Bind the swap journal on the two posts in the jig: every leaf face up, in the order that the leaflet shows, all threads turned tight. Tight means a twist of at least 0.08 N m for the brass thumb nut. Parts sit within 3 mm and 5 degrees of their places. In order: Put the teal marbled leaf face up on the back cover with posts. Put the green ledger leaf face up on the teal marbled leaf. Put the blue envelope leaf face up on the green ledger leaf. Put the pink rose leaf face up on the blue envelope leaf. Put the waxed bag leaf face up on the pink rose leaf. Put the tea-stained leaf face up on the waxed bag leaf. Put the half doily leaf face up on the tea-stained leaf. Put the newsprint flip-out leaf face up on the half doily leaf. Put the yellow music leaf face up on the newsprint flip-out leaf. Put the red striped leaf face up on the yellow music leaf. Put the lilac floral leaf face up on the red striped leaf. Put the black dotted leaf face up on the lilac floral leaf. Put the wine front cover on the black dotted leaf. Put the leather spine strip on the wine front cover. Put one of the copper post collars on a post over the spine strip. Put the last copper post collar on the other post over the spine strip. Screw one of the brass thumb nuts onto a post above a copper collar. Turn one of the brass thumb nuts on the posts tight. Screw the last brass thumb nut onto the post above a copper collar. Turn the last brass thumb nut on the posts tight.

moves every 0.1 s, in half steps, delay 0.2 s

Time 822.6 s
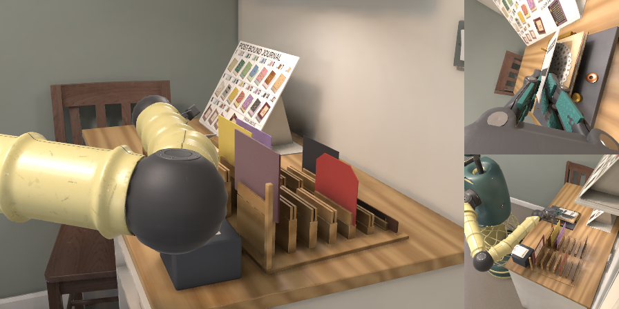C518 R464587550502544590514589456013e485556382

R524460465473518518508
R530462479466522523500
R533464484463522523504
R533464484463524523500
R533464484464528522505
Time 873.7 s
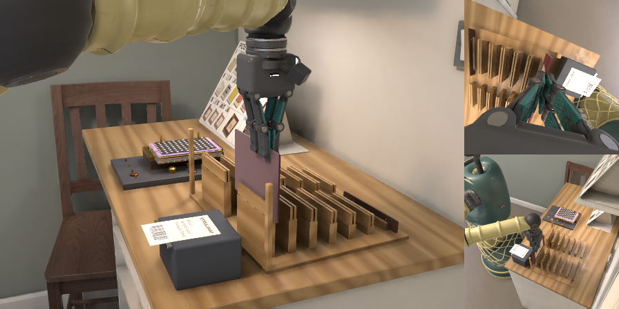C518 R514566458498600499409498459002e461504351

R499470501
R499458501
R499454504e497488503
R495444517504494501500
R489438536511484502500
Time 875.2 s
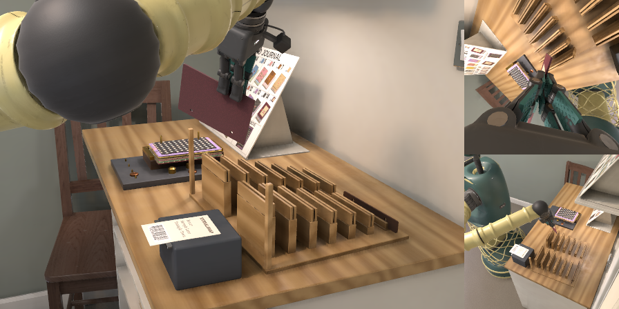C518 R500552506481585550454537419002e474518364

R468536604546468485500
R471540601546470485500
R471546601546472482500e528608541
R471548598544476481500e525614547
R471552595544478481500
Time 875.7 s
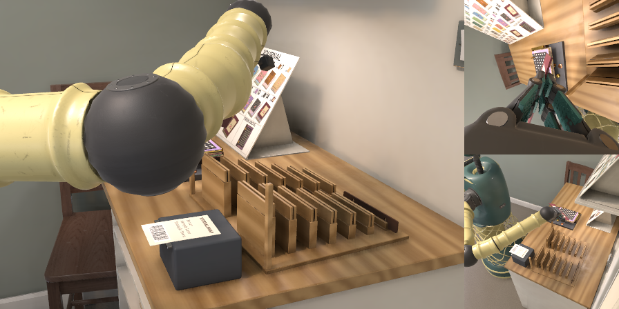C518 R492562534472563573484572432002e482540375

R472554593544480481500
R473560586542484481500
R478560572535488483500
R484554548525492487500
R491544527514496494500
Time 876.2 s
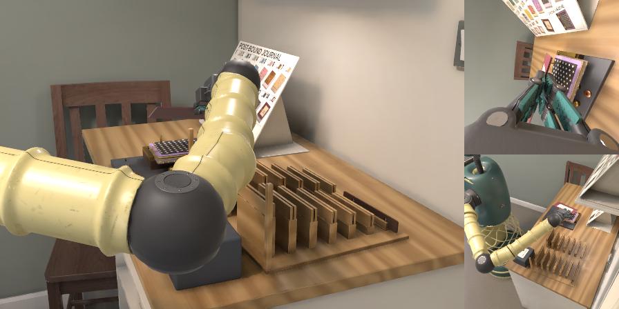C518 R485576557467538586507592462002e485570389

R496524510506498497500
hold
R500500500
hold
hold
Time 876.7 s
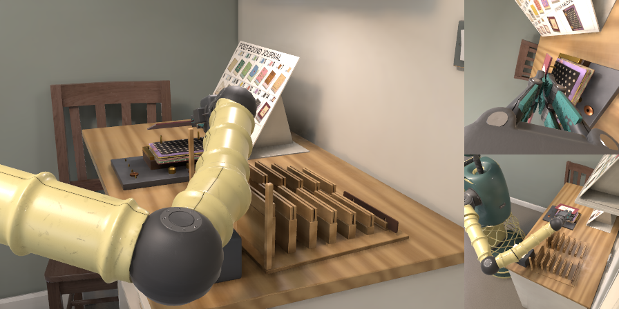C518 R483582560467534588511594468002e484578392

hold
R499500501
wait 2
R497508500499500499500
R497516500494500497500
R499522501493500499500
R499522501494500497500
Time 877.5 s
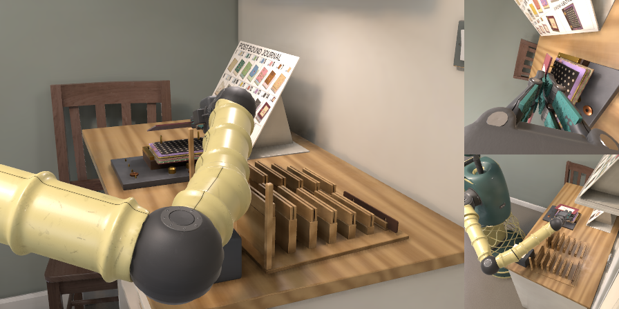C518 R483584560467536587512593466002e485577392

R499522501
R500522500
R500520500
R499518499
hold
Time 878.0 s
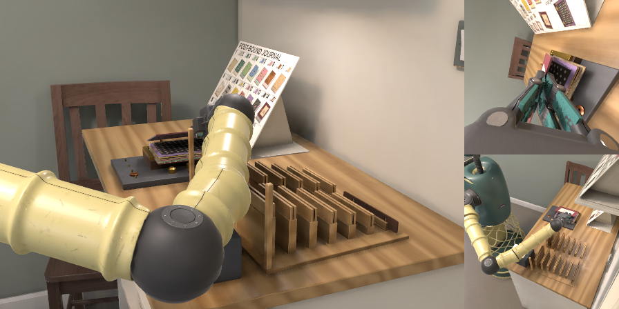C518 R483589561467538586513592464002e484578392

R500504500
R499502501
hold
R499502501497500500510
R499500501497500500507
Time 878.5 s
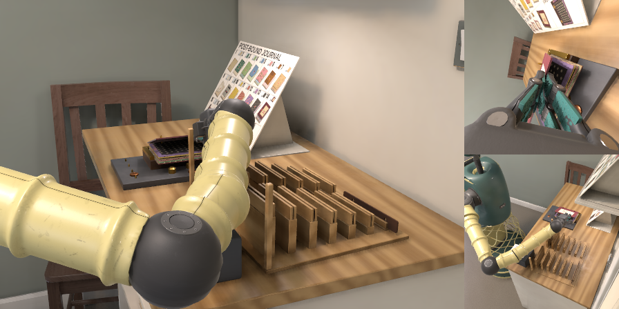C518 R483591560467538587513593464003e484579392

hold
hold
R503498497
R508492483
R512484465
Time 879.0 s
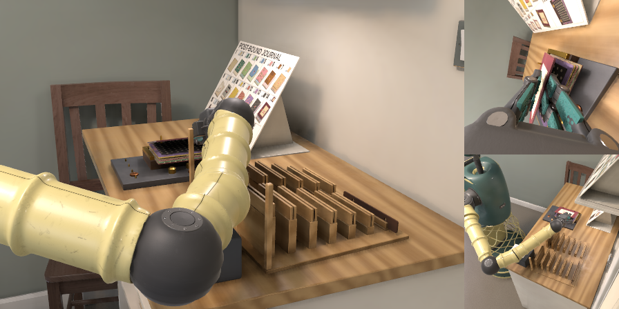C518 R483591560467539586513592463013e484578392

R517476451
R520470445500500500517
R517454451
R511438464500498500534
R506428481e502474489
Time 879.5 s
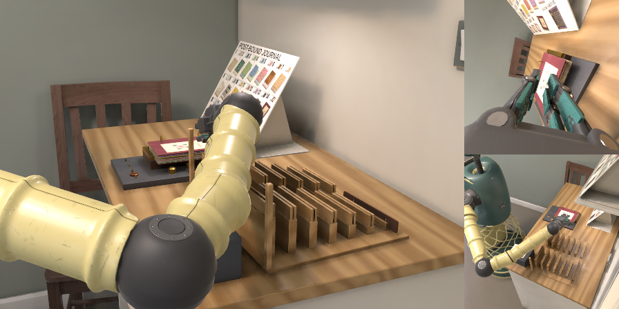C518 R487583548468539586513592464030e482575382

R503430494500500500518
R500446500
R500462503
R500482503
hold
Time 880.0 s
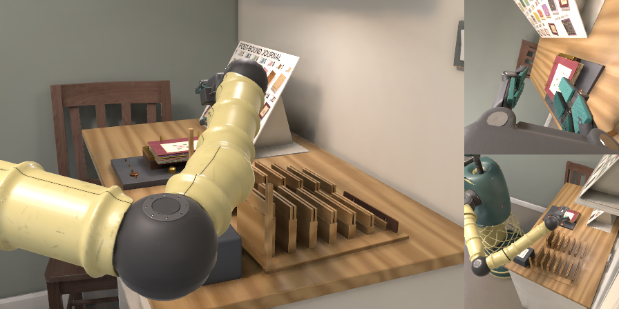C518 R488567546467539586513592463060e483568381

hold
hold
R500498500
R500490500e500494500
R500480500e500482500
R497470500e500470500
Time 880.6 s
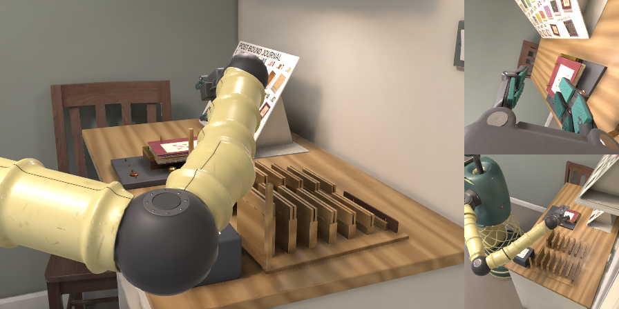C518 R489566546467539586513592464060e483567381

R497460500e500464500
R500454500e500460500
R501454501e500456500
R499454501e500454500
R499458501e500456500
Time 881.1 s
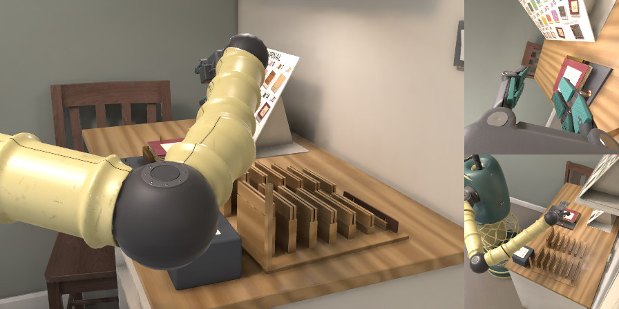C518 R489555546467539586513592464060e483557381

R500458500e500456500
R500458500e500458500
R499456501e500458500
R499456501e500456500
R500454500e500454500
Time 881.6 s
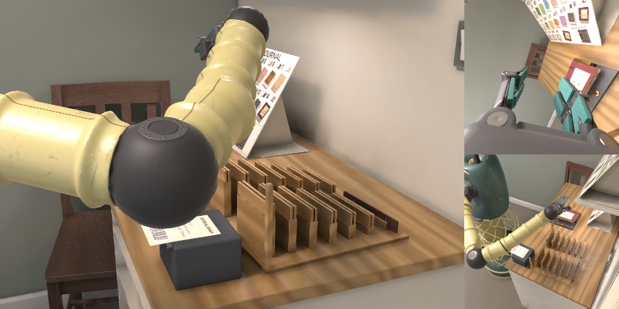C518 R489544546467539586513592464060e484545381

R500456500e500456500
R500458500e500458500
R499460501e500460500
R499458501e500458500
R500458500e500458500
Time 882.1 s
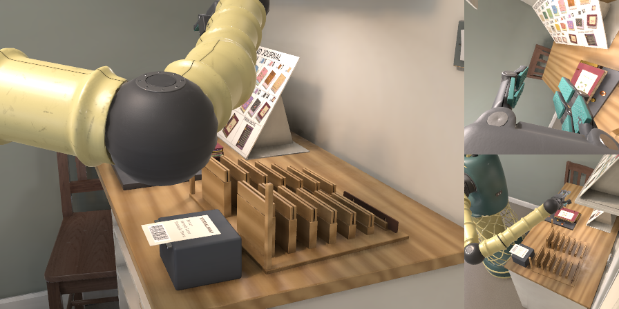C518 R489532546467539586513592464060e483533381

R500460500e500460500
R500462500e500462500
R499462501e500462500
R499458501e500460500
R499460501e500460500
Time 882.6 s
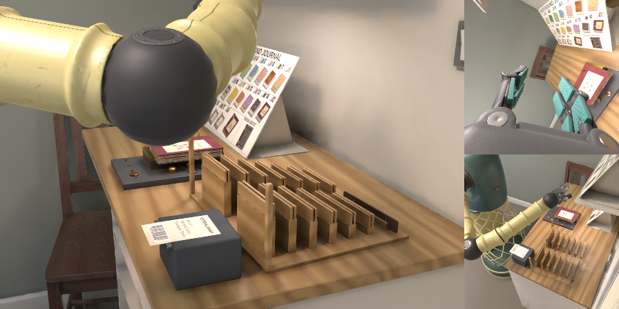C518 R489521546467539586513592464060e484523381

R500462500e500460500
R500468500e499466499
R500478500e499474499
R499490501e498486496
hold
